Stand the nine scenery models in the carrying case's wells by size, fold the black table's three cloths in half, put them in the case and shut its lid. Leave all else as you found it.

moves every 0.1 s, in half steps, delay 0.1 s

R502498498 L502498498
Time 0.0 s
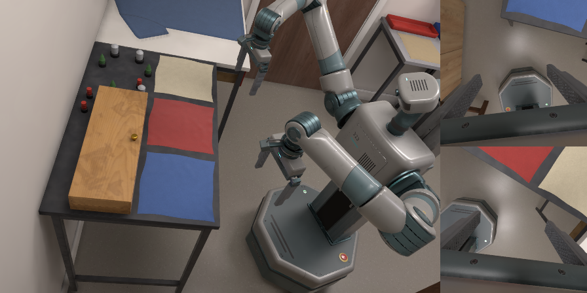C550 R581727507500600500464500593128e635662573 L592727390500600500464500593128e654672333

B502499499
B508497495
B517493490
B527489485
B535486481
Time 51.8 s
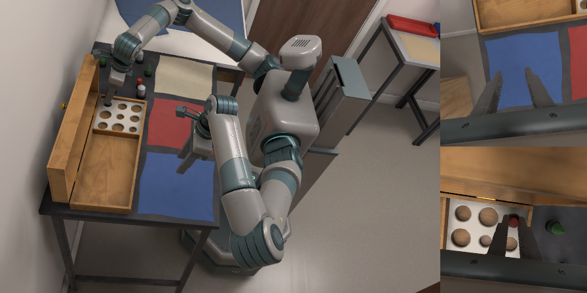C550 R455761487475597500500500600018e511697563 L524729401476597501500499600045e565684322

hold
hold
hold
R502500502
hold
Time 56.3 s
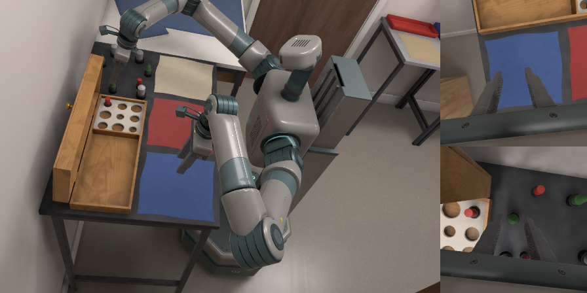C550 R456753511475597500500500600045e519696581 L524729401476597500500500600045e565684322

hold
hold
hold
hold
hold
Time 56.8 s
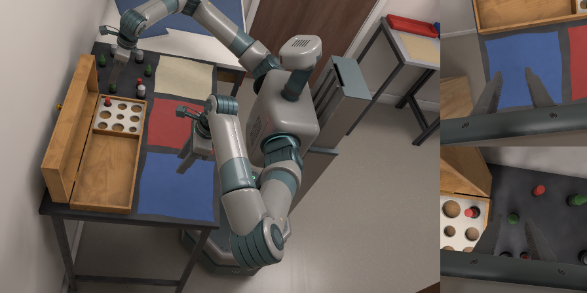C550 R456753511475597500500500600045e519696581 L524729401476597500500500600045e565684322

hold
hold
hold
hold
hold
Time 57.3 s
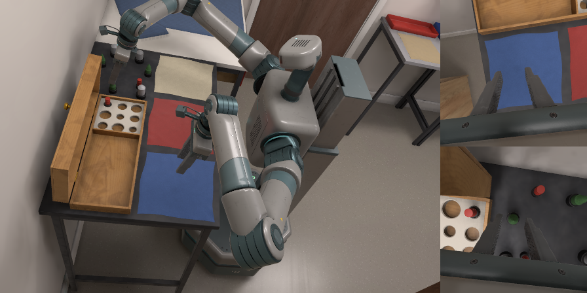C550 R456753511475597500500500600045e519696581 L524729401476597500500500600045e565684322

hold
hold
R502506502
R502516502
R502530502
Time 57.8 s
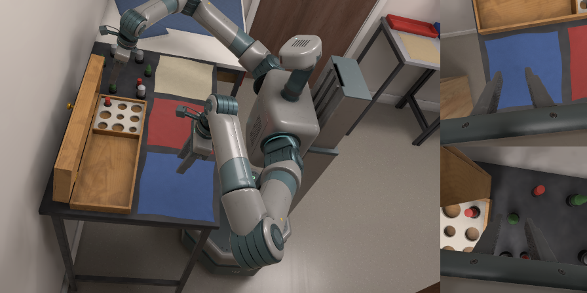C550 R456754511475597500500500600045e519696582 L524729401476597500500499600045e565684322

R502538500500498500500
R502540500
R502538500
R502532502
R502526500
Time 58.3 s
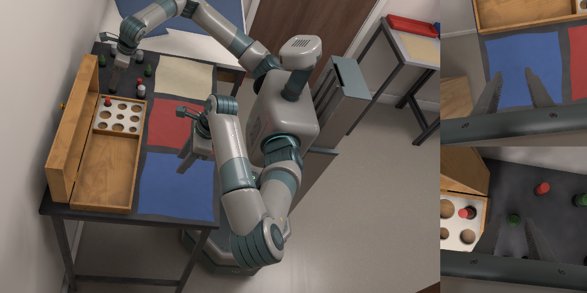C550 R456761511475597500500500600045e519700582 L524729401476597500500499600045e565684322

R500520500
R500514500
R502508500
hold
hold
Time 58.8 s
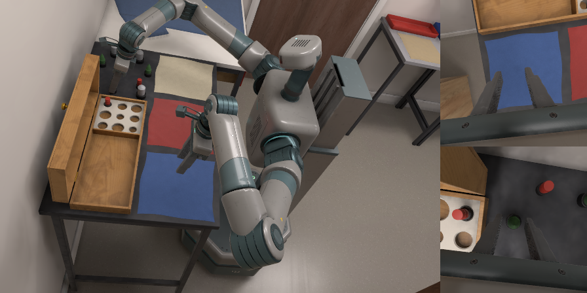C550 R456765511475597500500500600045e518702583 L524729401476597500500499600045e565684322

hold
hold
hold
hold
R502498500500500500496
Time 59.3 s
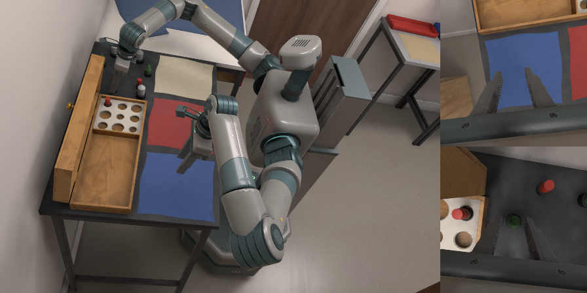C550 R456765511475597500500500600045e518702583 L524729401476597500500499600045e565684322

hold
R502498500500500500496
hold
R502498502500500500496
hold
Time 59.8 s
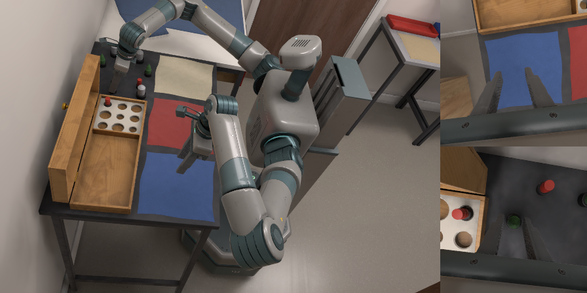C550 R456765511475597500500500600037e518702583 L524729401476597500500500600045e565684322

R502498502500500500496
hold
R502498500500500502496
hold
R502498500500500500496
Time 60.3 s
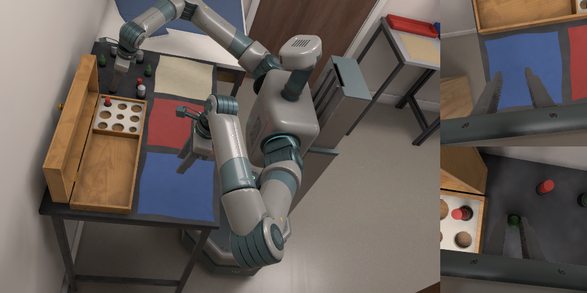C550 R456765511475597500500500600025e518702583 L524729401476597500500500600045e565684322

R502498500500500500500
hold
hold
R502498500500500500496
hold
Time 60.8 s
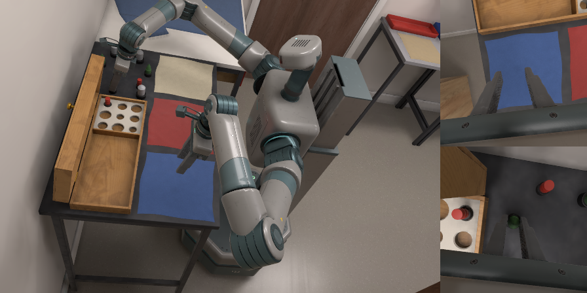C550 R456765511475597500500500600023e518702583 L524729401476597500500500600045e565684322

hold
hold
hold
hold
hold
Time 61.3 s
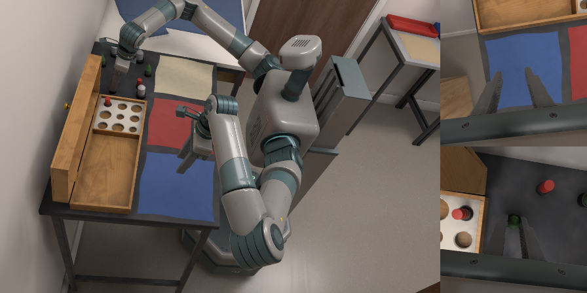C550 R456765511475597500500500600023e518702583 L524729401476597500500500600045e565684322

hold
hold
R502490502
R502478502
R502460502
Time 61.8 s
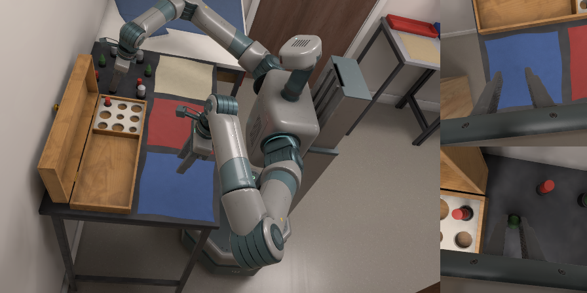C550 R456765511475597500500500600023e518702583 L524729401476597500500500600045e565684322

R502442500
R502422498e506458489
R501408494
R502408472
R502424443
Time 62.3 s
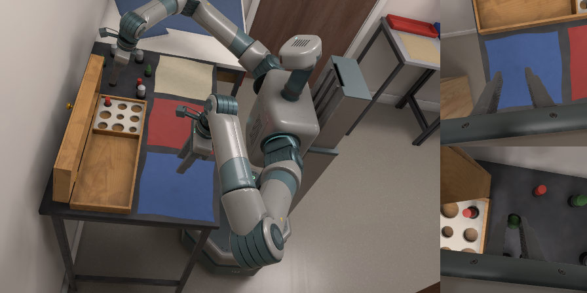C550 R456751510475597500500500600024e519694580 L524729401476597500500500600045e565684322

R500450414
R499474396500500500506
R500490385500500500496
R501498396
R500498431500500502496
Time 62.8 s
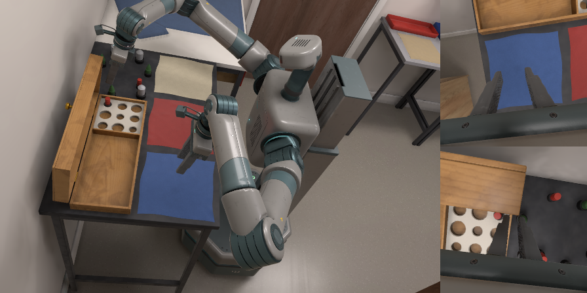C550 R455743494476597500500500600016e515689567 L523729401476597500500500600045e565684322

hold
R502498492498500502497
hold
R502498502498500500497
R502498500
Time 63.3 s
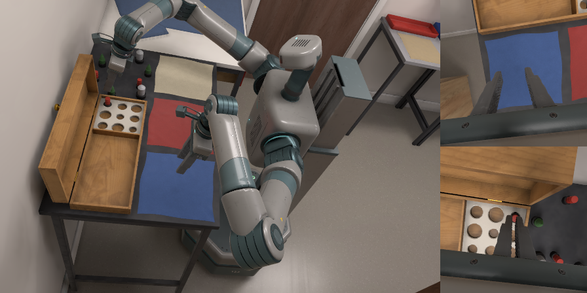C550 R455743486475597500500500600007e512689560 L524729401476597500500500600045e565684322

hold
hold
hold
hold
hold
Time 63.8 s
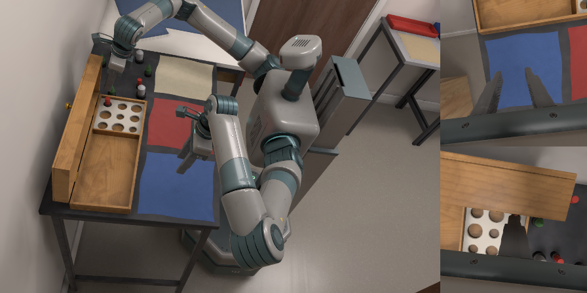C550 R455743485475597499500500600000e512689560 L524729401476597501500499600045e565684322

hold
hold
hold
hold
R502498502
